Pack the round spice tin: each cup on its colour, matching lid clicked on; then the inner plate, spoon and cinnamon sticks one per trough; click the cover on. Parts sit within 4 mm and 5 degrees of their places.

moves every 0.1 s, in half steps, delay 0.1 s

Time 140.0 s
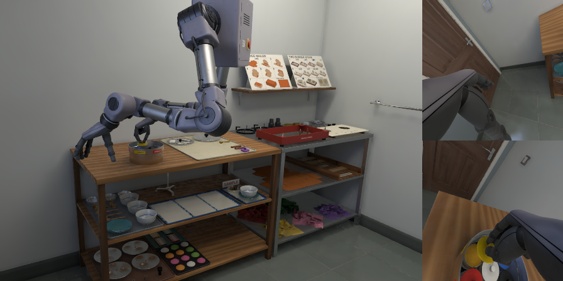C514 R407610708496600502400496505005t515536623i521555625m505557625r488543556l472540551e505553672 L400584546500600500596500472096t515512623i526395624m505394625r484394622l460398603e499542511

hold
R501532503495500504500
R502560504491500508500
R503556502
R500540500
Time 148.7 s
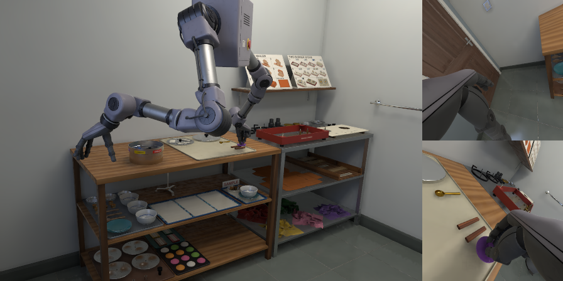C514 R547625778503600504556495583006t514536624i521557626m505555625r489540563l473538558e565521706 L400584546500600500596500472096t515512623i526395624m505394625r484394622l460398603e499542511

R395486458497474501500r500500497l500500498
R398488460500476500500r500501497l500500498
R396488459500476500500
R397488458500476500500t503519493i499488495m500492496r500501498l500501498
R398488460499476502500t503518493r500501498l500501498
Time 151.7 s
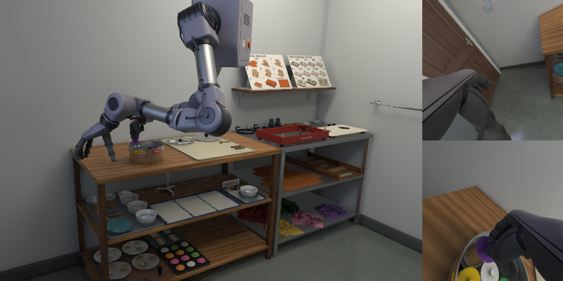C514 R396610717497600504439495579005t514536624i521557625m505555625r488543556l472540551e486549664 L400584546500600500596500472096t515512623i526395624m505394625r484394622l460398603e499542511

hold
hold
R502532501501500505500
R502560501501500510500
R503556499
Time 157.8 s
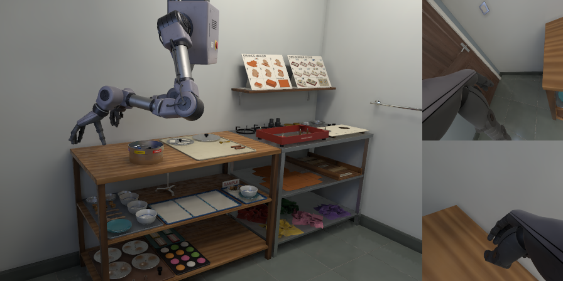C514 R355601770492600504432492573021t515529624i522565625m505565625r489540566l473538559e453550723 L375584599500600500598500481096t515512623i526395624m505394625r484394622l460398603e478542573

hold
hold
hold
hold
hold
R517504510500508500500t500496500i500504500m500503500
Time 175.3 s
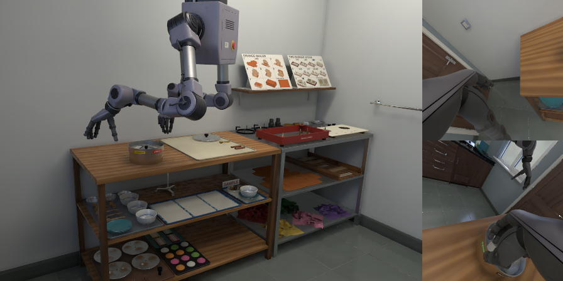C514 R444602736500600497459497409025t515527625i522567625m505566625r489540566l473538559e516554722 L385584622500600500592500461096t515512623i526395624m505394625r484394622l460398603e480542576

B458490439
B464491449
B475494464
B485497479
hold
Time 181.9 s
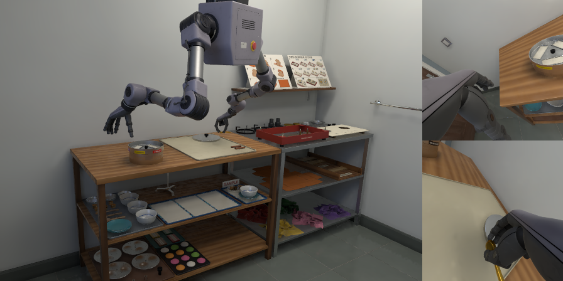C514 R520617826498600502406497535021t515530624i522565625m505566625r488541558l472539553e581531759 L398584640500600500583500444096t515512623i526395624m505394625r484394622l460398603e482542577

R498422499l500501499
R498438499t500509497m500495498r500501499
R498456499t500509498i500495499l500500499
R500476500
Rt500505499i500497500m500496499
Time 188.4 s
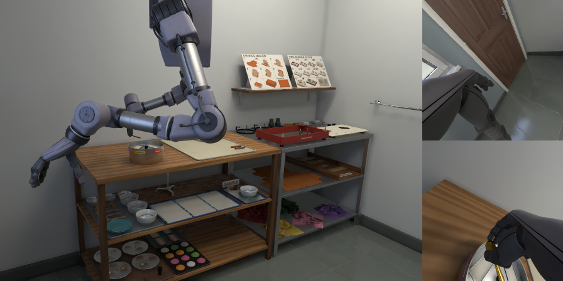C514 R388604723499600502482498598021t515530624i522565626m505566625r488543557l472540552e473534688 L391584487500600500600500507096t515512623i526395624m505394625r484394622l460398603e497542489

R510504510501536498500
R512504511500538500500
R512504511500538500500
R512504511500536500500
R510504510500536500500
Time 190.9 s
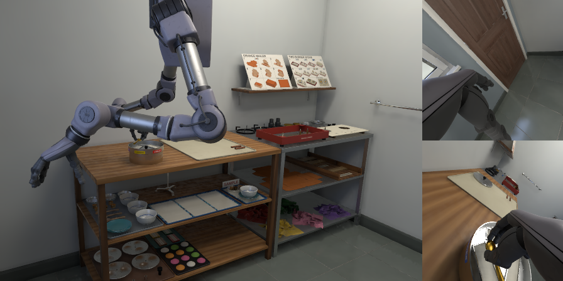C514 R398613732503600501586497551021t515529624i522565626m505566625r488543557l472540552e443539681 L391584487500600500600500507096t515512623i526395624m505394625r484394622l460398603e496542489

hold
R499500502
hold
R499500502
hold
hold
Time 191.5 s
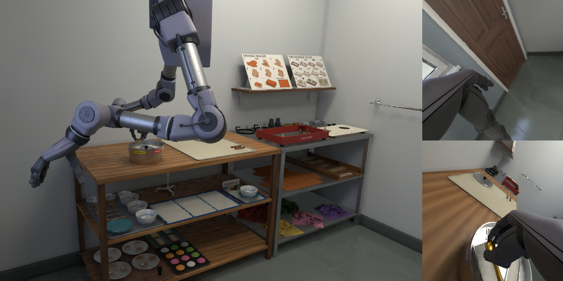C514 R398613732503600501586497551021t516530624i522565626m505566625r488543557l472540552e443539681 L391584487500600500600500507096t515512623i526395624m505394625r484394622l460398603e496542489

R500514500507500499500
R501528498514500499500t499506499
R500532496513498498500
R499528497510498499500
R500518500
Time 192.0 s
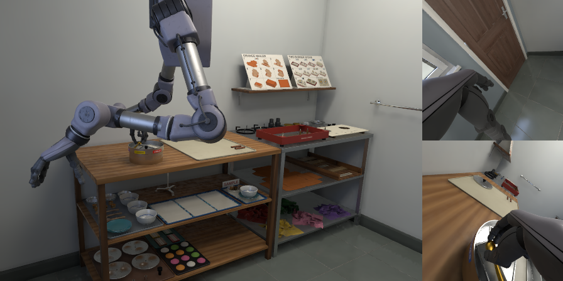C514 R398618732504600509586492551021t515529624i522565626m505566625r488543557l472540552e440541677 L391584487500600500600500507096t515512623i526395624m505394625r484394622l460398603e496542489

R500512500
hold
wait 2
Rt501505499i500498499
Rt500502500i500499500m500499500
Rt500499500i500501500m500501500
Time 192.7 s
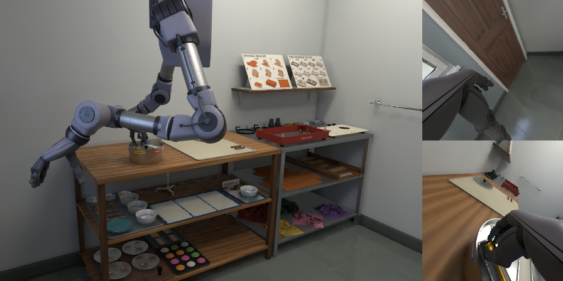C514 R398620732504599511586492551021t515530624i522565625m505566625r488543557l472540552e438541675 L391584487500600500600500507096t515512623i526395624m505394625r484394622l460398603e496542489

hold
Rt500499500i500501500m500501500
Rt500499500i500501500m500501500
Rt500496500i500503500m500503500
Rt500495500
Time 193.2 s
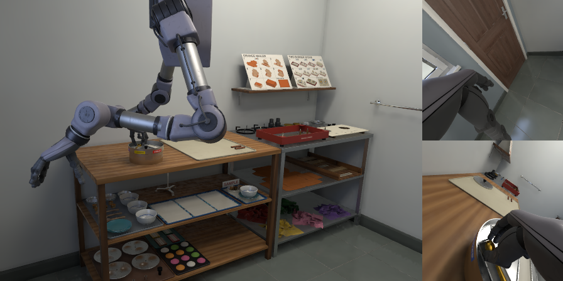C514 R398620732504599511586492551024t514528624i522567626m505568626r488543557l472540552e438541675 L391584487500600500600500507096t515512623i526395624m505394625r484394622l460398603e496542489

Rt500495500m500501500
Rt500496500i500501500
R498498499t500496500
R500480500
R500458500t500499500r500499502l500499502
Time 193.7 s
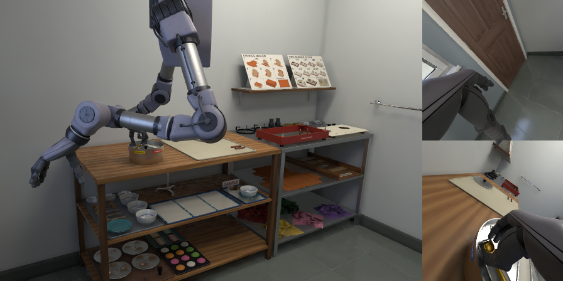C514 R398620732504599510586492551032t515523624i522569626m505569626r488543557l472540552e438541675 L391584487500600500600500507096t515512623i526395624m505394625r484394622l460398603e496542489

R502438501t500502500r500499505l500499504
R500428500r500499505l500499505
R500436500r500499505l500499504
R500452500r500499504l500499503
R500474500r500499503l500499502
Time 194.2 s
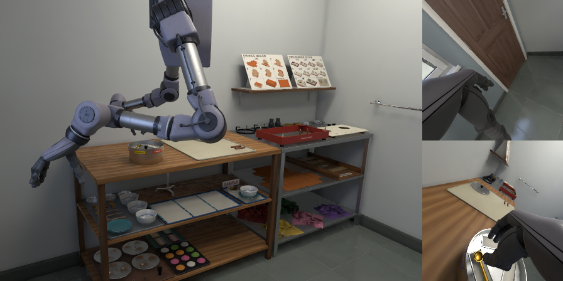C514 R398603732503599511586492551030t515524624i522569626m505569626r489541564l473538558e448539683 L391584487500600500600500507096t515512623i526395624m505394625r484394622l460398603e496542489

hold
hold
R500500500
B499499499
B496495496
B488488490
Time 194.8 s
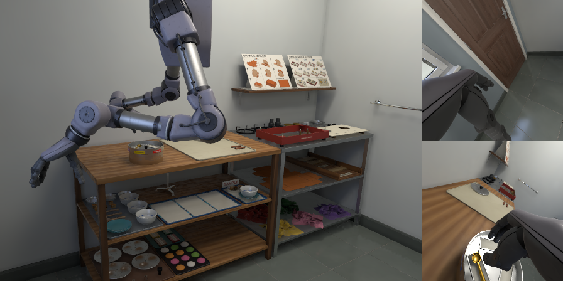C514 R398601732504599511586492551030t515524624i522569626m505569626r489540566l473538559e449537685 L391584487500600500600500507096t515512623i526395624m505394625r484394622l460398603e496542489

B480480484
B471472477
B465466471
B459461467
B455456463
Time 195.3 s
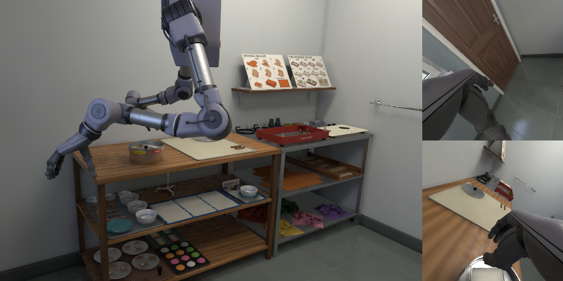C514 R420601749504599510589491545030t515524624i522569626m505569626r489540566l473538559e467537698 L396584505500600500600500500096t515512623i526395624m505394625r484394622l460398603e501542500

B453454462
B453455462
B454456462
B457459464
B463464469
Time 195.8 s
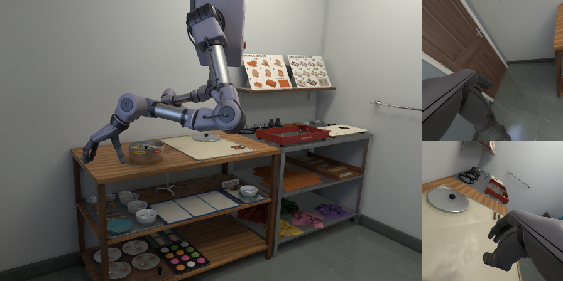C514 R469601780506599509594492532030t515524624i522569626m505569626r489540566l473538559e509537723 L411584542500600500599500486096t515512623i526395624m505394625r484394622l460398603e514542522

B469470475
B475476480
B483484486
B492492493
hold
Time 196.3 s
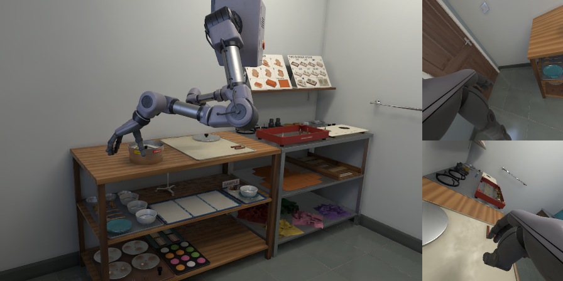C514 R503601796507599509597491523030t515524624i522569626m505569626r489540566l473538559e537537735 L423585564500600500597500477096t515512623i526395624m505394625r484394622l460398603e524542535

hold
hold
hold
hold
hold
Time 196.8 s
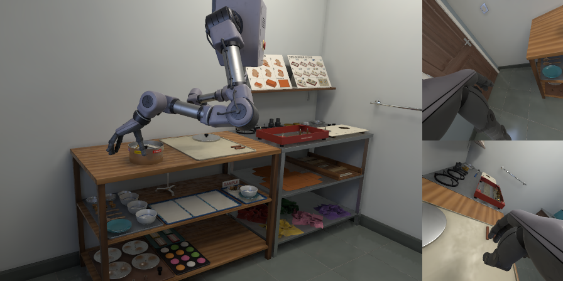C514 R503601796507599509597491523030t515524624i522569626m505569626r489540566l473538559e537537736 L423584564500600500597500477096t515512623i526395624m505394625r484394622l460398603e524542535

Rt500498501i500503501m500498499
Rt500489502i501513502m500487491
Rt500476501i502525501m500478475
Rt501470498i503529498m500480461
Rt501475497i502521497m500488465
Rm500496480
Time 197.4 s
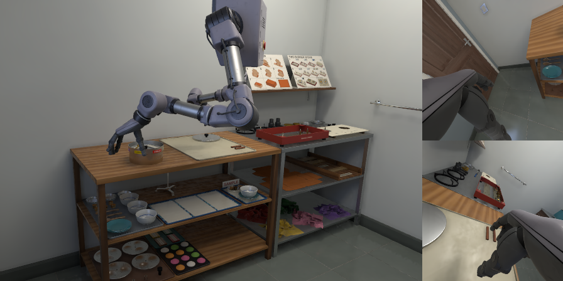C514 R503601797507599509597491523060t515497625i525599626m505545591r489540566l473538559e537537736 L423584564500600500597500477096t515512623i526395624m505394625r484394622l460398603e524542535

Rm500498492
Rm500500495
Rm500501496
R513508501500498500500t500504501i500496501
R530518503499496502500t500505501i500495501
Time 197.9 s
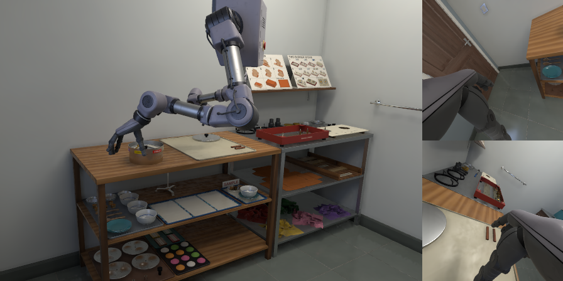C514 R504601797507599509597492523071t515488623i526605625m505544575r489540566l473538559e537537736 L423584564500600500597500477096t515512623i526395624m505394625r484394622l460398603e524542535

R554532506496492502500i500495501
R571540508496490502500t500505500i500495500
R581546507496488502500t500505501i500497501m500500499
R585550509495488501500t499502500i500501499m500499500
R587550508495488501500t499501500i500501499
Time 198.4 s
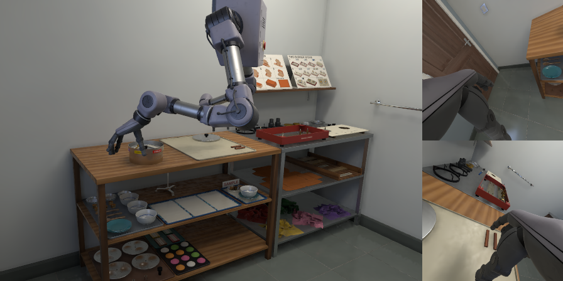C514 R521611798504600506595494531059t516496624i525597626m505544574r489540566l473538559e550534737 L423584564500600500597500477096t515512623i526395624m505394625r484394622l460398603e524542535

R583548508495488504500t500505501i500496501m500500499
R577554507496488502500t500501500i500498500m500501500
R565560507496490502500
R549558503496490502500
R533546503497492501500t500499500
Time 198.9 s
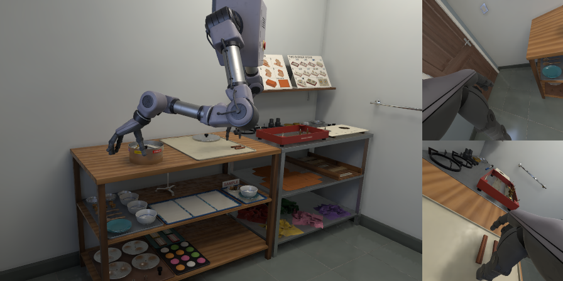C514 R541626800501600502591498541057t515498625i525595626m505544574r489540566l473538559e559533735 L423584564500600500597500477096t515512623i526395624m505394625r484394622l460398603e524542535

R518528501
hold
R500502500
hold
hold
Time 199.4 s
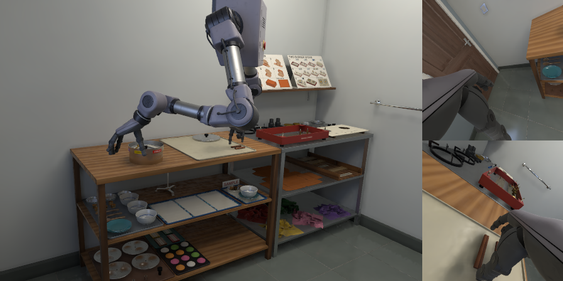C514 R544632801501600501590498544058t515497625i525595626m505544574r489540566l473538559e557535732 L423584564500600500597500477096t515512623i526395624m505394625r484394622l460398603e524542535

R500508500
R500522500i500499500
R498526499t500501500
R500522500t500503500i500496500m500499499r500500499
R502514501t500501500i500498500m500499500r500500501
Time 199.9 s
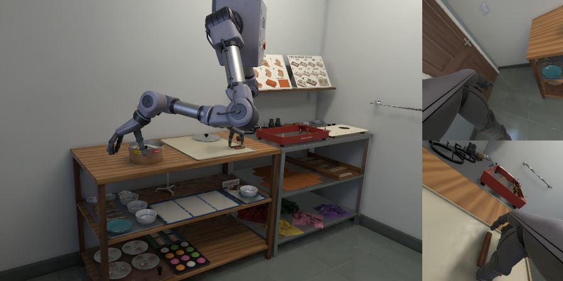C514 R544636800501600501590498544057t515498625i525594626m505544574r489540566l473538559e553538731 L423584564500600500597500477096t515512623i526395624m505394625r484394622l460398603e524542535

Rt500501500i500497500r500500501
Ri500501500
Rt500499500i500499500
Rt500503500i500496500
Rt500504500i500495500
Ri500495500
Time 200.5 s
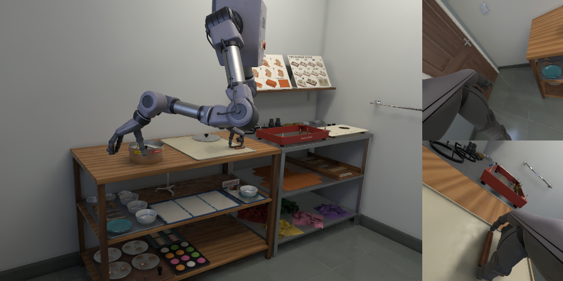C514 R544637801501600501590498544053t515499625i524591626m505543574r489540566l473538559e550539731 L423584564500600500597500477096t515512623i526395624m505394625r484394622l460398603e524542535

Rt500501500i500497500
Rm500500498r500500498l500500499
Rt500503500i500496500r500500497l500500498
Rm500500497
Rr500500498
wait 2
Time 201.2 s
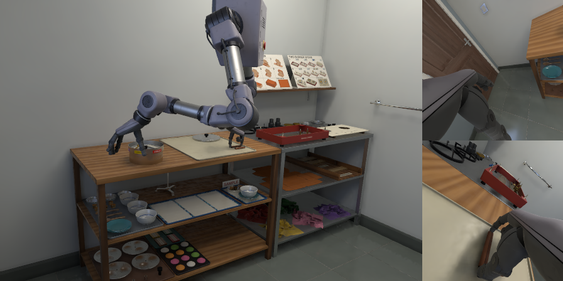C514 R544637801501600501590498544050t515501624i524588625m505543571r489540563l473538557e550539731 L423584564500600500597500477096t515512623i526395624m505394625r484394622l460398603e524542535

hold
hold
R498500499
hold
R499500497
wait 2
R497482498500498500500
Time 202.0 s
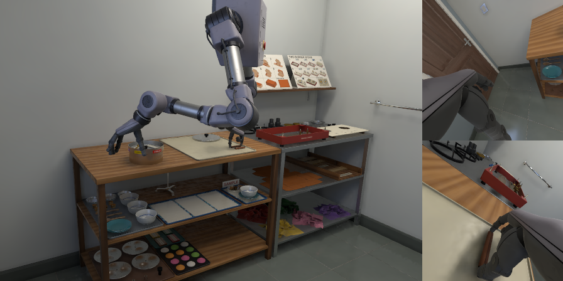C514 R544637800501600501590498544050t515501624i524588625m505543571r489540563l473538557e550539730 L423584564500600500597500477096t515512623i526395624m505394625r484394622l460398603e524542535

R489462496500492500500
R471448486500482500500
R449446473499472502500
R428458461499466502500
R417476455498462499500
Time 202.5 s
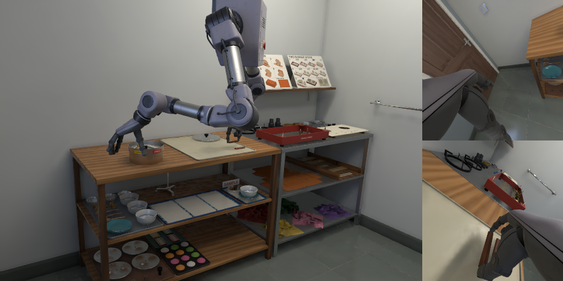C514 R538627797501600501584498555050t515501624i524588625m505543571r489540563l473538557e563534732 L423584564500600500597500477096t515512623i526395624m505394625r484394622l460398603e524542535

R412486452498462499500
R411486454500464500500
R411486454502464501500
R410486451499464502500
R410486451499464502500
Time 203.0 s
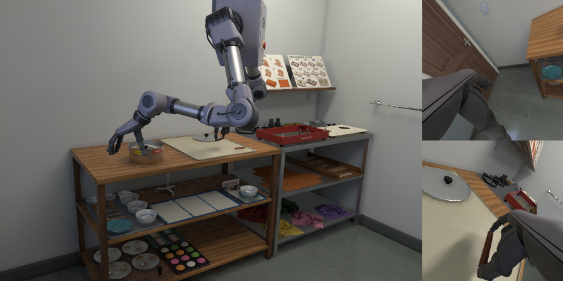C514 R515622785501600502560498580050t515501624i524588625m505543571r489540563l473538557e562539723 L423584564500600500597500477096t515512623i526395624m505394625r484394622l460398603e524542535

R411486454500462500500
R414488453500462500500
R412486452499464502500
R411486454499464502500
R411486454500464500500
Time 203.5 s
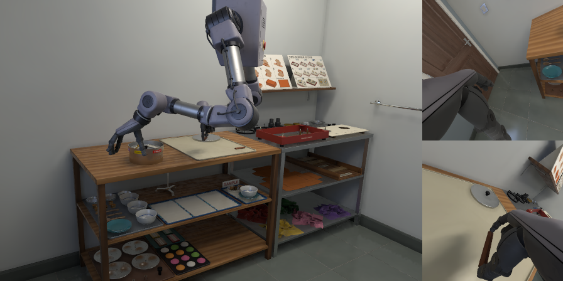C514 R491618771501600501529499596050t515501624i524588625m505543571r489540563l473538557e554547712 L423584564500600500597500477096t515512623i526395624m505394625r484394622l460398603e524542535

R412486452500462500500
R412486452499462502500
R411486454501464503500
R411486454501464503500t502503501m500501499l500501499
R414486453500464500500
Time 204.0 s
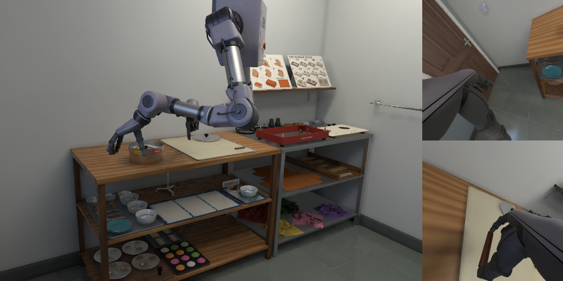C514 R467614759500600502495498600050t515501624i524588625m505543571r489540563l473538557e542552700 L423584564500600500597500477096t515512623i526395624m505394625r484394622l460398603e524542535

R416486454500464500500
R414486453499464502500t500504500
R414486453499464502500
R414486453500464500500
R411486454500464500500
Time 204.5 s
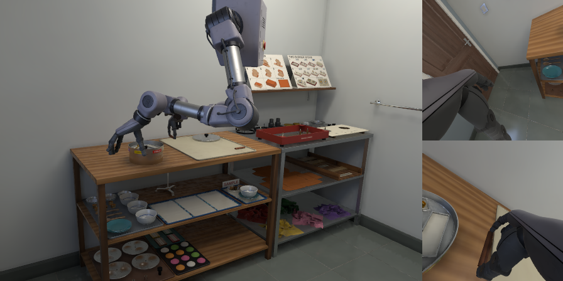C514 R443610746499600502461498592051t516501624i524588625m505544570r489540563l473539556e528554691 L423584564500600500597500477096t515512623i526395624m505394625r484394622l460398603e524542535

R416494457499464502500
R426504460499468502500
R444518468500474500500
R460524477500480500500
R483518490499490502500
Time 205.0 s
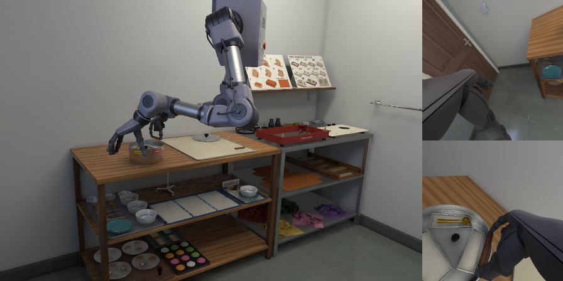C514 R422610734499600502435498576051t516501624i524588625m505544570r489540563l473539556e514552686 L423584564500600500597500477096t515512623i526395624m505394625r484394622l460398603e524542535

hold
hold
R500500500
R500504500
R498518503
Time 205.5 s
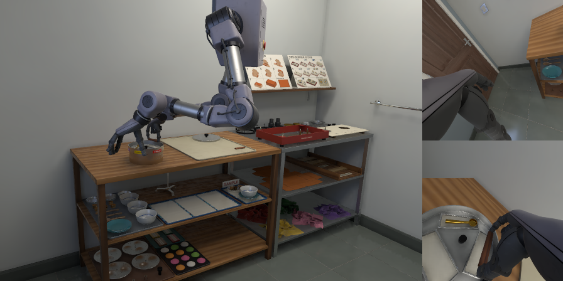C514 R420612733499600501431498573051t516501624i524588625m505544570r489540563l473539556e512552686 L423584564500600500597500477096t515512623i526395624m505394625r484394622l460398603e524542535

R497532505t499503500
R496532502
R498526499
R500520500
R500512500
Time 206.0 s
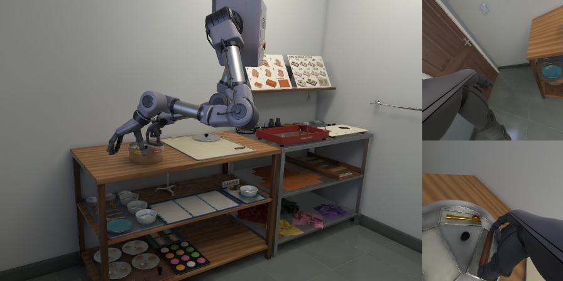C514 R419619733499600501432498573051t514500624i524588625m505544570r489540563l473539556e510552687 L423584564500600500597500477096t515512623i526395624m505394625r484394622l460398603e524542535

R500504500
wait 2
Rt501502500i500499500
Rt500501500i500499500
Rt500499500i500501500
hold
Rt500499500i500501500
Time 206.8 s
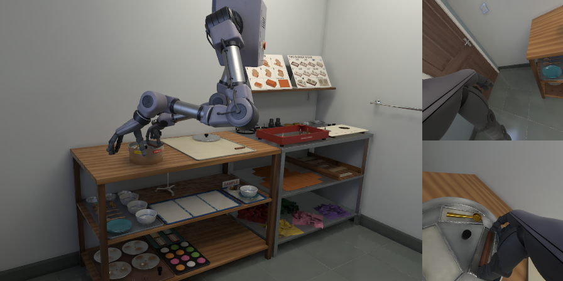C514 R419620733499600501432498573052t514500624i524589625m505544570r489540563l473539556e510551687 L423584564500600500597500477096t515512623i526395624m505394625r484394622l460398603e524542535

Rt500498500i500502500
Rt500498500i500503500
Rt500499500i500504500m500500502r500500502l500499502
Rt500502500i500502500m500500503
Rt501502500m500500503r500500503l500499502
R502488501m500500502l500500502
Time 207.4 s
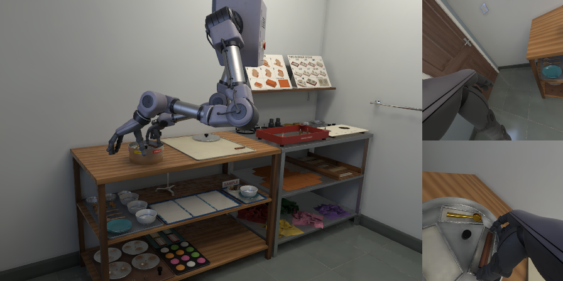C514 R419620733499600501432498573056t514498624i525593625m505544572r489540564l473538558e510551687 L423584564500600500597500477096t515512623i526395624m505394625r484394622l460398603e524542535

R505466503500502500500
R522452510498510499500t500498500i500502500
R548452521498524499500i500503500m500500501
R570466531501534498500
R587490538501536498500
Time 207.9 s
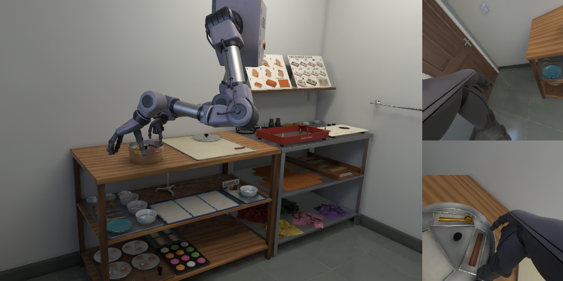C514 R424612736499600500438499579057t515498624i525595625m505544574r489540566l473538560e515553687 L423584564500600500597500477096t515512623i526395624m505394625r484394622l460398603e524542535

R592506541500536500500
R594512542500538500500
R590512540501536498500
R590512540501536498500
R592514541500536500500
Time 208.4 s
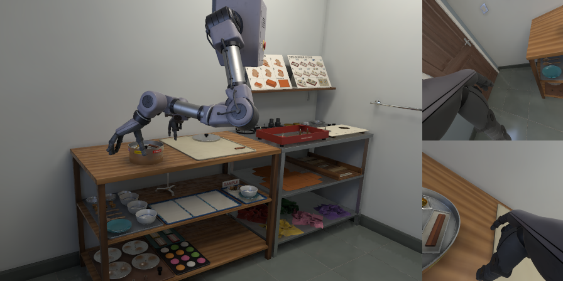C514 R448612747499600501469499595058t515497624i525596625m505544574r489540566l473538560e532554691 L423584564500600500597500477096t515512623i526395624m505394625r484394622l460398603e524542535

R592514541500536500500
R592512541501536498500
R591512538501536498500
R593512539501538498500
R594512542498538499500
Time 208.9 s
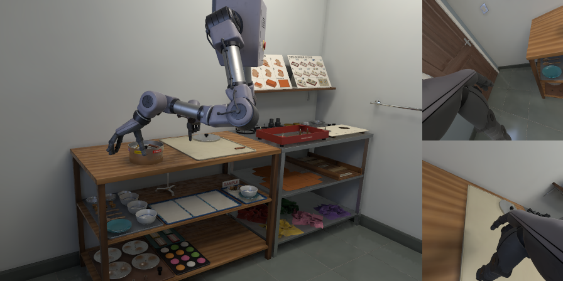C514 R473615758499600502502498600058t515497624i525596625m505544574r489540566l473538560e547552700 L423584564500600500597500477096t515512623i526395624m505394625r484394622l460398603e524542535

R591512543498536499500
R590512540501536498500
R591512538501536498500
R593512539500536500500
R589512542500536500500
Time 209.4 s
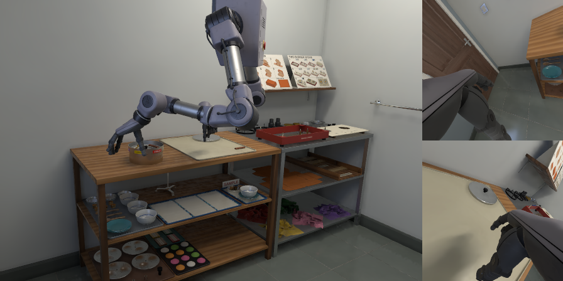C514 R499619769500600501537499593058t515497624i525596625m505544574r489540566l473538560e560545711 L423584564500600500597500477096t515512623i526395624m505394625r484394622l460398603e524542535

R590512540501536498500
R592512541499536497500
R592512541498536499500
R592510541500536500500
R590510540500536500500
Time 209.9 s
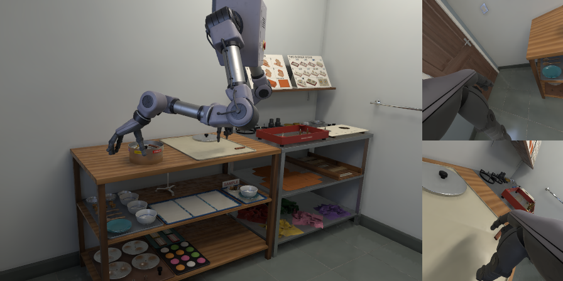C514 R524622780501600501566499575058t515497624i525596625m505544574r489540566l473538560e569536723 L423584564500600500597500477096t515512623i526395624m505394625r484394622l460398603e524542535

R591518538500536500500
R583526536501534498500
R565532528499530497500
R544534520500524500500
R525526512500514500500
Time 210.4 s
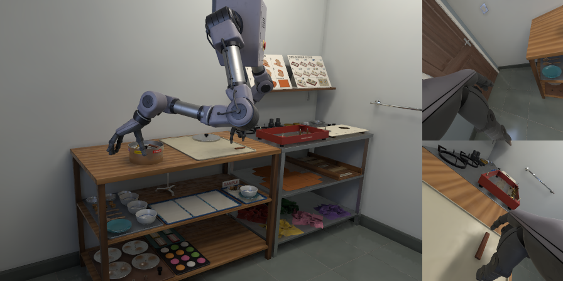C514 R547628790501600501587499550058t515497624i525596625m505544574r489540566l473538560e570531730 L423584564500600500597500477096t515512623i526395624m505394625r484394622l460398603e524542535

R512514502
hold
hold
hold
R500512500500502500500
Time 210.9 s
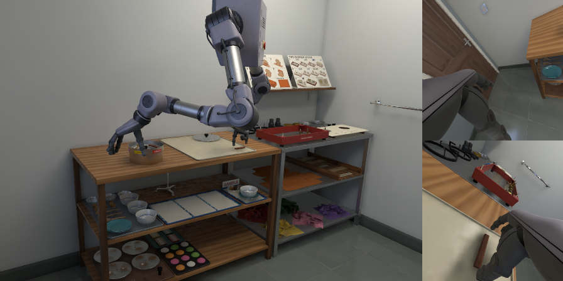C514 R550632791501600501590499544058t515497624i525596625m505544574r489540566l473538560e567533730 L423584564500600500597500477096t515512623i526395624m505394625r484394622l460398603e524542535

R500524500t500502500i500497500
R498526499
R500522500
R500512500
hold
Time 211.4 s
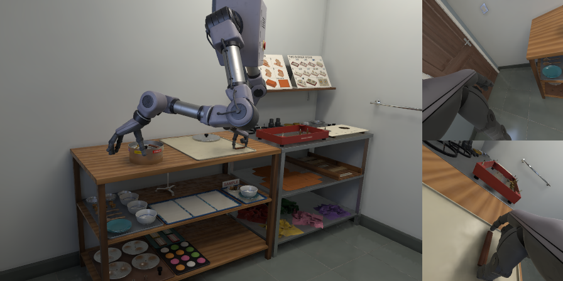C514 R550637792501600500590499543054t515499624i525593625m505544574r489540566l473538560e563536728 L423584564500600500597500477096t515512623i526395624m505394625r484394622l460398603e524542535

hold
Rt500504500i500497500
Rt500507500i499494500
Rt500507500i499494500
Rt500504501m500500499r500500499l500500499
Rm500500498r500500498l500500498
Rm500500497
Rr500500498l500500498
